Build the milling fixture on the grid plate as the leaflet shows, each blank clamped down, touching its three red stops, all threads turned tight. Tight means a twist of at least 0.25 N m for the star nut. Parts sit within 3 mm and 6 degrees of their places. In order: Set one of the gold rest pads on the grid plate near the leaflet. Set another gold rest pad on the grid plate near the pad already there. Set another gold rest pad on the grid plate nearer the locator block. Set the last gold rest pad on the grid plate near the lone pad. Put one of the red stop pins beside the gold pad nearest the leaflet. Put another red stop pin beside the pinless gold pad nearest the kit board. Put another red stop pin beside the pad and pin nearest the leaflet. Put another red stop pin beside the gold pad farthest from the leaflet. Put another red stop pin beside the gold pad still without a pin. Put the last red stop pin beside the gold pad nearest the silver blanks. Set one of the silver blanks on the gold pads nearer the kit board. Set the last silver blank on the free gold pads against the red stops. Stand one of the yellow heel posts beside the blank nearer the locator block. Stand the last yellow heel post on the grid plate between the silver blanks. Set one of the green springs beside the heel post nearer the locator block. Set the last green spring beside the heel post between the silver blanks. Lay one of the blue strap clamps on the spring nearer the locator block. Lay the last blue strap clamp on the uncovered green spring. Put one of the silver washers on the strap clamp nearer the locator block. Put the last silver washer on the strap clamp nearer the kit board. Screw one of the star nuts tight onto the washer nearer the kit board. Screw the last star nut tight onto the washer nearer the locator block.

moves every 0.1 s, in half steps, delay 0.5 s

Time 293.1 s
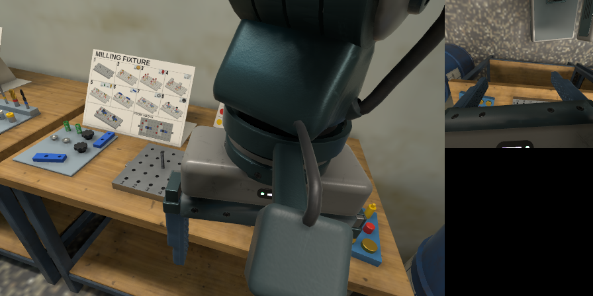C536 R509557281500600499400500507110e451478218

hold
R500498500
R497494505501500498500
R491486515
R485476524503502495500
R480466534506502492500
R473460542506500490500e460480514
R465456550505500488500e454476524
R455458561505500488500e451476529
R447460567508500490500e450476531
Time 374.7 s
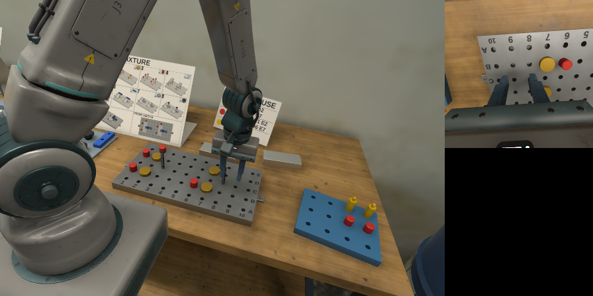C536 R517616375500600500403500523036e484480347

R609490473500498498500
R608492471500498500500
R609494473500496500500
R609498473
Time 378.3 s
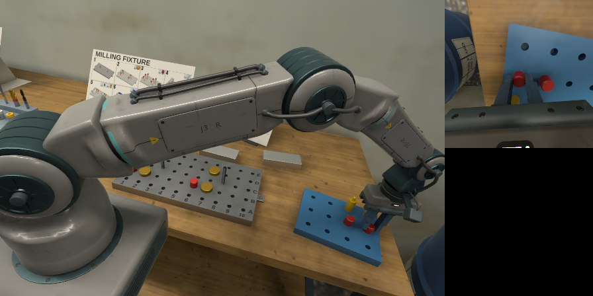C536 R608631352500600500401500515022e532533333

R407456542
R401468543500502502500
R401472543500502502500
R399476542500504502500
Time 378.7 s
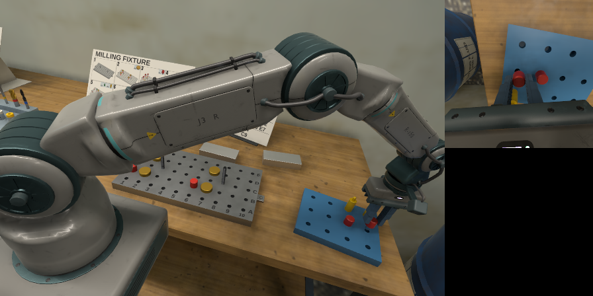C536 R606624353500600500401500515022e530526333

R398480544
R398484544500502500500
R398488544498502500500
R398490544
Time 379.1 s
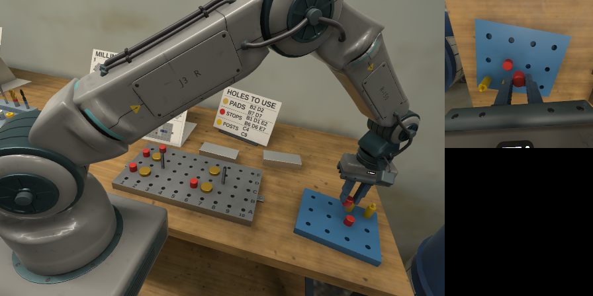C536 R588615361500600500401500517022e519507337

R398492544500502502500
R398494544500504502500
R398498544
R398500546500502500500
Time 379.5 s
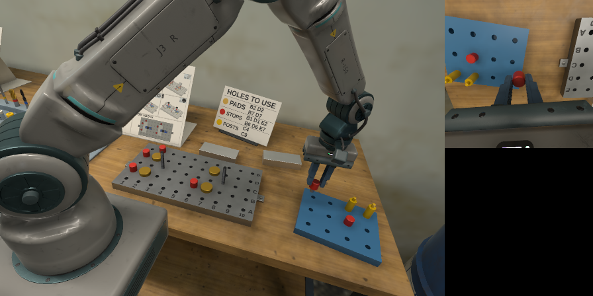C536 R567610369501600500402500519022e507494341

R398502546500502500500
R398504544500502502500
R398510544500504502500
R398514544
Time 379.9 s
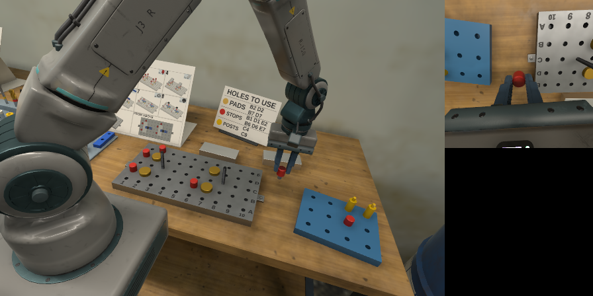C536 R546609378500600500402500521022e495486346

R398520544500502500500
R401526543500502500500
R409536539
R433542527500502502500
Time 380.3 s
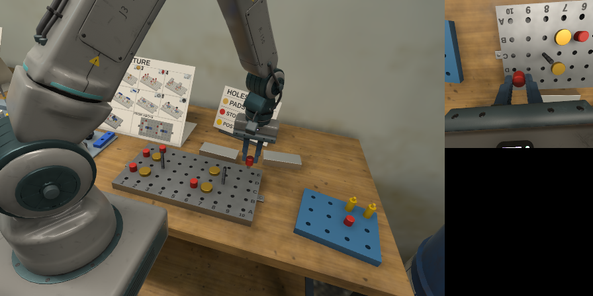C536 R525609387500600500403500522022e484482350

R459546516
R483540508
R495532503
R498518500
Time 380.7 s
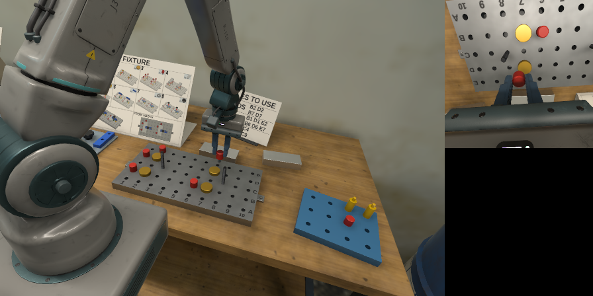C536 R504613396501600500403501524022e475481357

hold
hold
hold
R502506500
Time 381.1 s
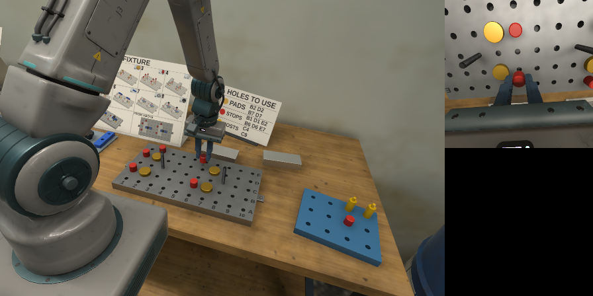C536 R494622400500600500403500525022e473485365

R502514500
R500518500
R500518502
R500518500
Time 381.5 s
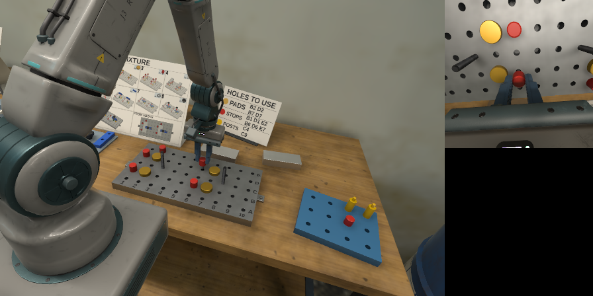C536 R494625400500600500403500525022e474487367

R500520500
R500512500
R500504500
hold
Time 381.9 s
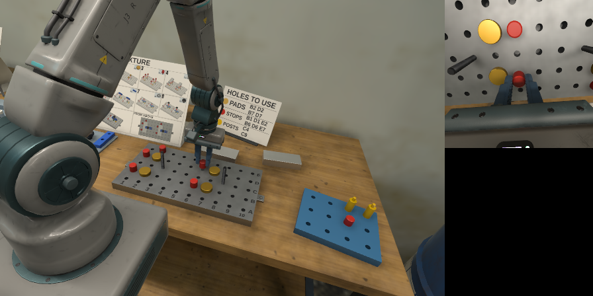C536 R494627400500600500403500525022e475488368

hold
R500502500500500500510
hold
hold
hold
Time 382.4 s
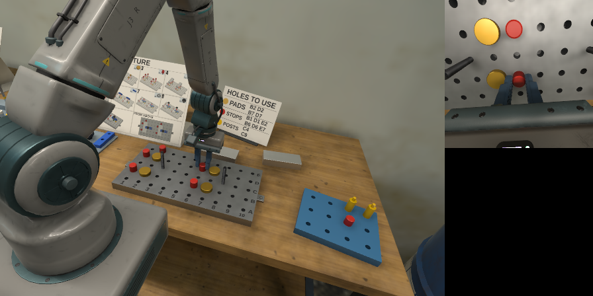C536 R494630400500600500403500525022e477491371

R500500500
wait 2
R505478497500500500504
R518454491
R547442480
R574446467500498500500
R595456460
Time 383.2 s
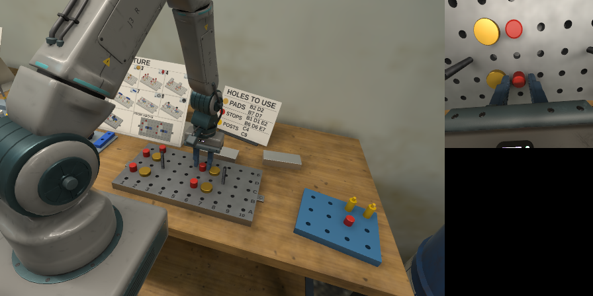C536 R494631400500600500403500525032e477491371

R601462458500496500500
R602468456
R602472456500496498500
R602476456
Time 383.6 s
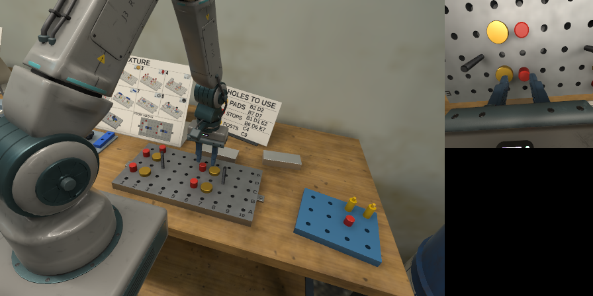C536 R498623399500600500403500525036e477486365

R602478456500498500500
R604482455500498500500
R606484455500496500500
R604488455
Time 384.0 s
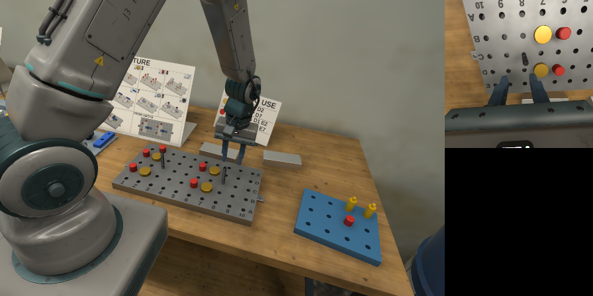C536 R518615390500600500403500523036e484483354

R604490455500498498500
R604494455500498498500
R604496455500496498500
R606500455500496500500
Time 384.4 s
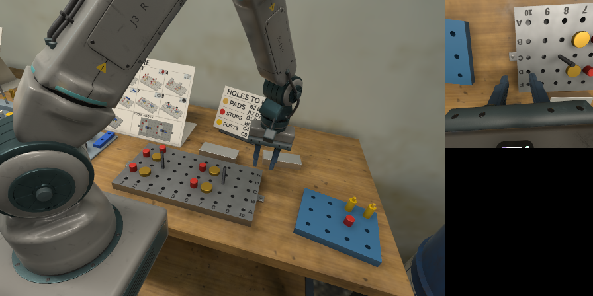C536 R540610381500600500402500521036e493485347

R606504455
R604512455500498500500
R599522457500496498500
R583534463
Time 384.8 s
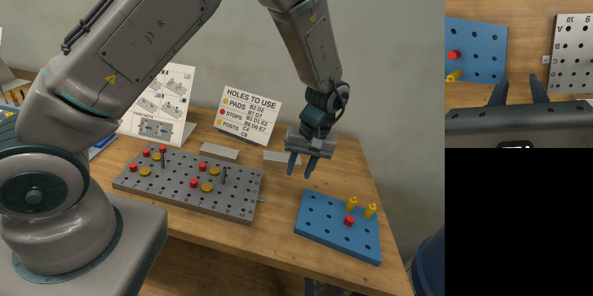C536 R561608372500600500402500519036e503491341

R563544472
R535542485
R513534495
R502518500
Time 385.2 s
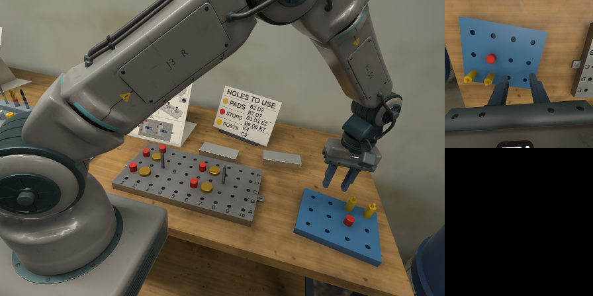C536 R583609363499600500401499517036e515502337

R498508500
hold
hold
hold
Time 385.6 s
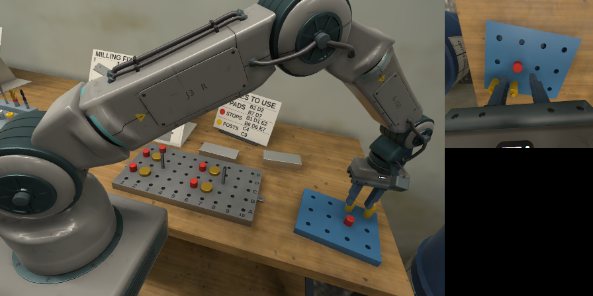C536 R597617357499600499401499515036e524514334

hold
R500524500
R500550500
R500560498
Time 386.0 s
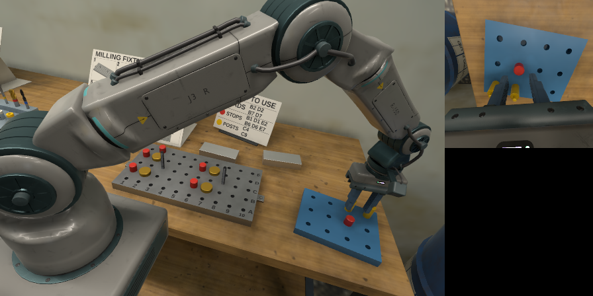C536 R597620357500600500401500515036e525516335

R500548500
R498526500502500500500
R498510500
hold
hold
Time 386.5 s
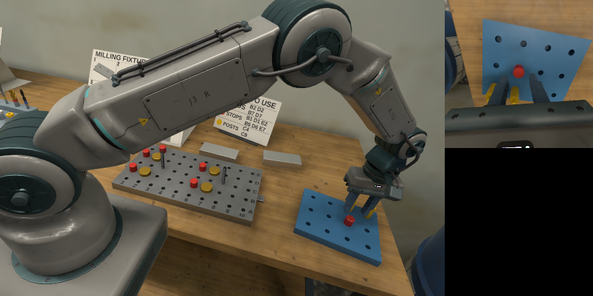C536 R597625357500600500401500515036e526518335

R500500500500500500476
hold
hold
hold
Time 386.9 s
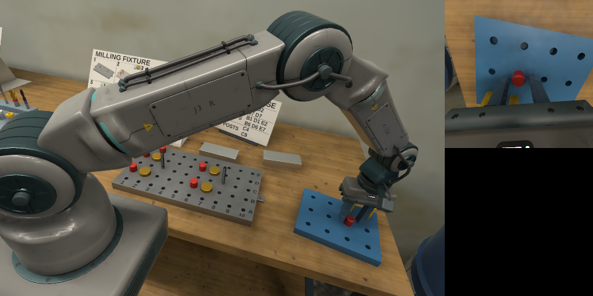C536 R597631357500600500401500515036e528522335

hold
hold
R500478500
R493456504
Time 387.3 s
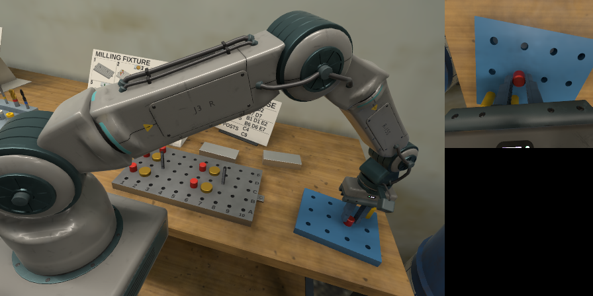C536 R597631357500600500401500515022e528522335

R469442518
R440446533500502500500
R419454547
R410464551498502500500
R404474555499502502500
R404480555500504502500
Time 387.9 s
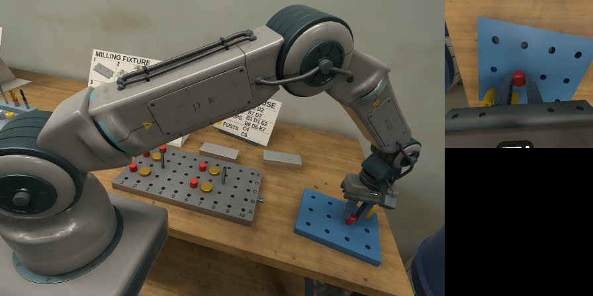C536 R597627357500600500401500515022e527519335

R404484555
R404484555500504500500
R402488555
R402492555500504502500
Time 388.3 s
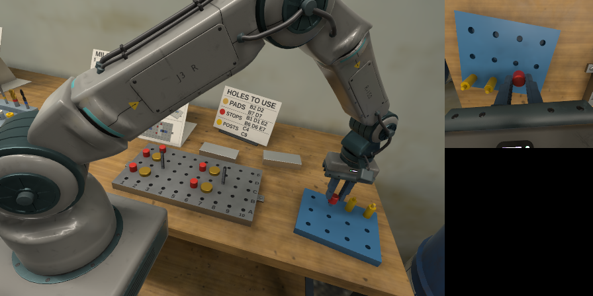C536 R582618365501600500401501517022e517505339

R402494555
R402496555500502500500
R402500555500502500500
R402502555500504500500
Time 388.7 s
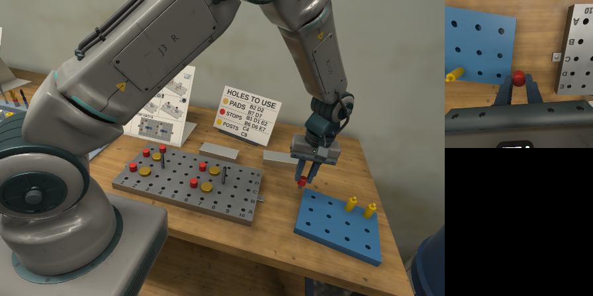C536 R562614377501600500402500519022e506495345

R404506555
R402510553499504502500
R404516555
R412524551500502500500
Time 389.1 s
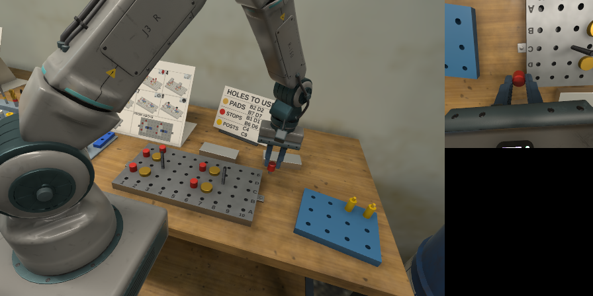C536 R542613388500600500402500521022e495489351

R431532538500502500500
R454538524
R481536513
R495530503
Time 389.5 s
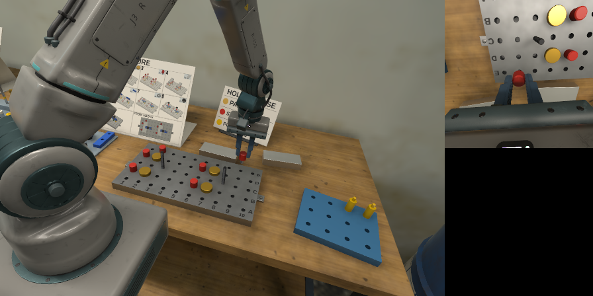C536 R521614399500600500403500524022e485486358

R500516500
R500506500
hold
hold
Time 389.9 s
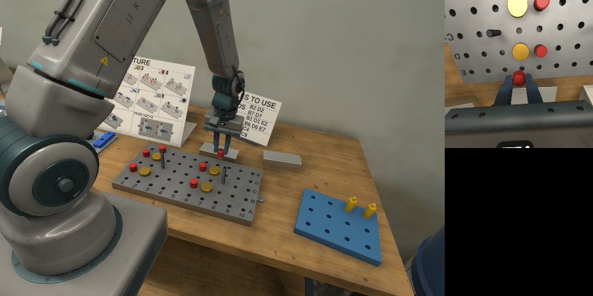C536 R507620407500600499403501525022e479489366

R500506500
R500514500
R500518502
R500518502
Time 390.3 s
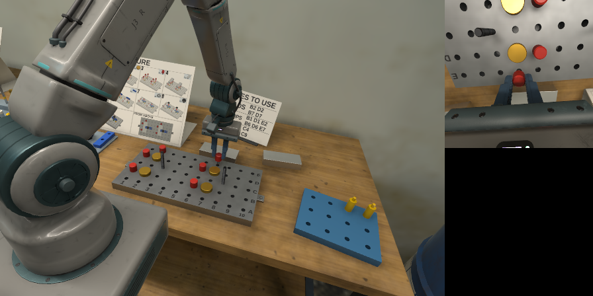C536 R506624408500600500403500525022e480491369

R500520500
R500520500502500500500
R500512500
R500504500
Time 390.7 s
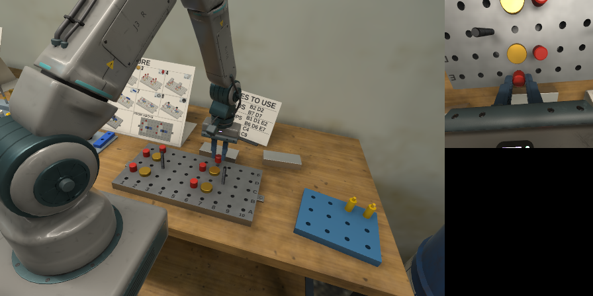C536 R506626408500600500403500525022e481492370

hold
hold
R500504500500500500540
R500504500500500500540
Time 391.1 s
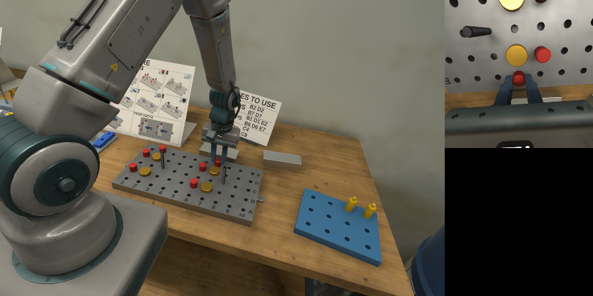C536 R506630408500600500403500525022e482495372

R500504500500500500540
R500500500500500500513
hold
hold
hold
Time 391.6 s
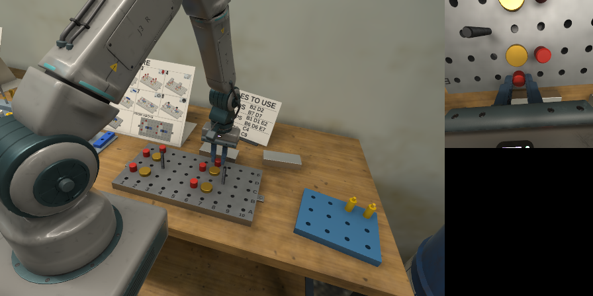C536 R506630408500600500403500525030e482495372

hold
R499478502500508500500
R498458509500518500500
R497454519500540500500
R495466528500560502500
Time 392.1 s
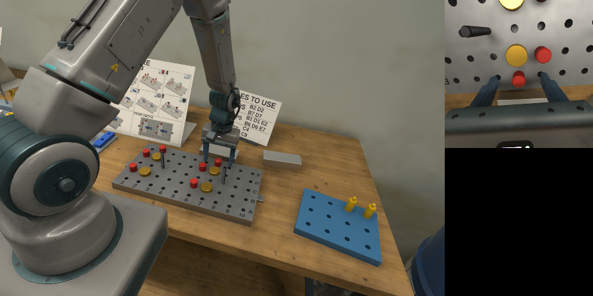C536 R506631408500600500403500525074e482495372

R492478535500572502500
R495486536500574500500
R494492534500574500500
R495496536500574502500
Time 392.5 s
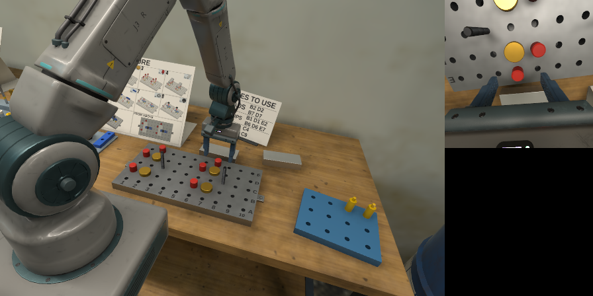C536 R506625409500600500406500534074e480493371

R494498534500574502500
R492502535500574500500
R493506537500574500500
R494510534500574500500
